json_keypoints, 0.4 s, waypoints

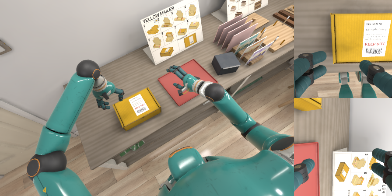R 514 -208 983, 88 21 -43, 42 8 90, 83, tips 0 -51 145, 12 50 147, -12 50 146. L 526 115 1022, 0 -4 -100, -8 -100 4, 48, tips 0 33 145, 12 -32 147, -12 -32 147. Base. Camera 158 70 1609, 45 -15 -88, -48 -87 -11
{"right": {"points": [408.1, -233.2, 1034.6, 491.7, -212.0, 936.4, 535.3, -203.7, 1029.7], "thumb": [0.0, -50.6, 145.2], "index": [11.5, 50.0, 146.8], "middle": [-11.5, 49.9, 146.4]}, "left": {"points": [526.8, 119.5, 1141.5, 523.5, 80.9, 1022.9, 529.2, 148.5, 1020.2], "thumb": [0.0, 33.0, 145.4], "index": [11.5, -32.0, 147.1], "middle": [-11.5, -32.0, 146.7]}, "base": [0.0, 0.0, 0.000]}

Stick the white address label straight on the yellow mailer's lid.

{"done": true}
